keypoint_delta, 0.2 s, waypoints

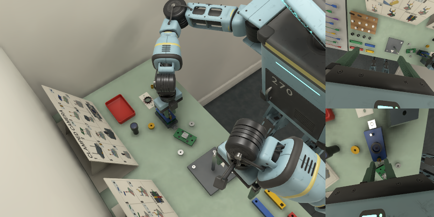R -73 1119 724, 0 100 0, 81 0 58, 26. L 120 803 305, 0 100 0, -58 0 81, 110. Base. Camera 1208, -8 83 55, 100 9 0

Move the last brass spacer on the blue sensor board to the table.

R500521501499500500499500500 L500500500 B500500500
